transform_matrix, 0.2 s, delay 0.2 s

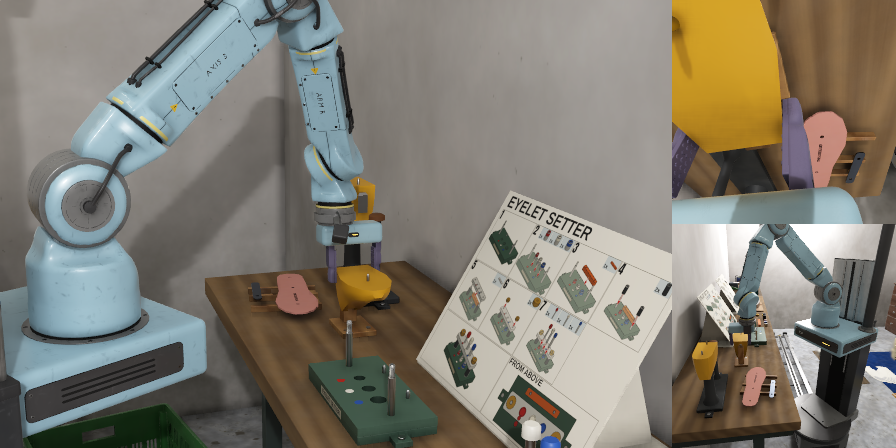R 500 -51 903, -5 -7 -100, -88 48 1, 65. Base. Camera -543 -1035 1341, 71 67 -24, 69 -73 1
matrix: -0.474 -0.879 -0.049 0.500 -0.876 0.477 -0.072 -0.051 0.086 0.009 -0.996 0.903; gripper: 0.065
base: 0.000 0.000 0.000

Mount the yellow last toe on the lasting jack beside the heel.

matrix: -0.475 -0.879 -0.041 0.504 -0.876 0.477 -0.074 -0.048 0.085 0.000 -0.996 0.986; gripper: 0.056
